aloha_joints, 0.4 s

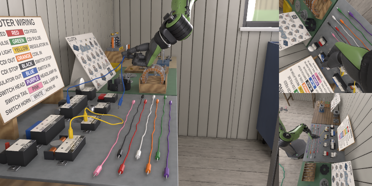R joints -44 77 130 -86 -96, 335 -512 225, 76 -65 -8, -35 -30 -89, 0, tips 16 41 126, 17 51 126, 6 45 63, -10 43 56. Torso joints 817. Base. Camera 848 295 358, -56 -78 -28, -81 58 0
[-0.765, 1.344, 2.273, -1.501, -1.675, 0.00, 0.016, 0.041, 0.126, 0.017, 0.051, 0.126, 0.006, 0.045, 0.063, -0.010, 0.043, 0.056, 0.817, 0.000, 0.000, 0.000]

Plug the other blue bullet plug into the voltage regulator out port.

[-0.766, 1.345, 2.273, -1.501, -1.673, 0.00, 0.017, 0.063, 0.117, 0.020, 0.032, 0.117, 0.006, 0.044, 0.063, -0.010, 0.042, 0.056, 0.817, 0.000, 0.000, 0.000]
